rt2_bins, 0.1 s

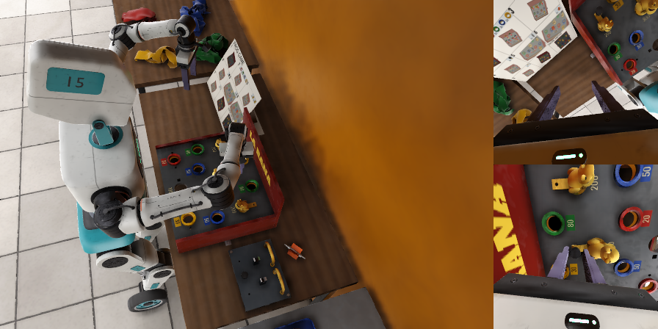R 496 0 142, 0 0 -100, -98 20 0, 35. L 400 370 329, 0 0 -100, -50 -87 0, 80. Base. Camera 228 -768 1400, 21 52 -83, 95 -30 6

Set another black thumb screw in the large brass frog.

0 128 128 128 128 128 135 176 128 128 128 128 128 128 96 128 128 128
